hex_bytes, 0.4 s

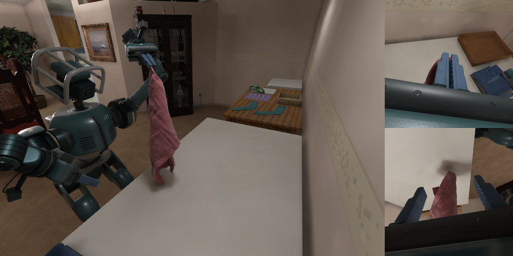R -339 374 404, 27 82 50, -88 1 47, 80. L -145 79 645, 50 42 -75, -83 -1 -56, 3. Base. Camera 1422, -1 46 89, 100 2 0

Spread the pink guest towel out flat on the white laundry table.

7C07F980B8337C982C8BE8078018158257FF7EBFFC800800800
